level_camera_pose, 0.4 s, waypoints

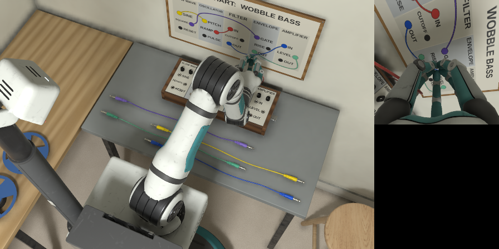R 198 1292 965, 27 8 96, 92 -32 -23, 9, tips 0 -12 147, 12 -4 147, 8 10 147, -7 10 147, -12 -4 147. Base. Camera 2347, -3 88 48, 100 3 0
R550823491527508596592468477009t500500500i500500500m500500500r500500500l500500500 B500500500

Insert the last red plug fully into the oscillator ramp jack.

R552821490531508595591468473007t500500499i499500500m500499500r500500499l502502499
